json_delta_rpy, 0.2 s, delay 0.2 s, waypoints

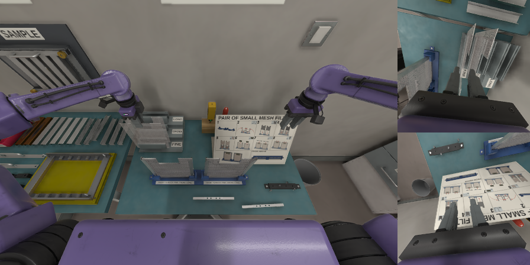R 471 -375 1011, 0 0 -100, 0 100 0, 31. L 512 273 973, -1 -1 -100, 100 0 -1, 22. Base. Head 0 55. Camera 123 0 1449, 57 0 -82, 0 -100 0

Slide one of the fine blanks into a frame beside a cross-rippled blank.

{"right": {"position": {"x": -0.3, "y": 0.6, "z": 0.0}, "rotation": {"roll": 0.4, "pitch": -0.1, "yaw": 0.2}}, "left": {"position": {"x": 1.1, "y": 1.0, "z": -19.1}, "rotation": {"roll": 0.2, "pitch": -0.4, "yaw": 0.0}}, "head": {"pan": -1.0, "tilt": -0.2}}
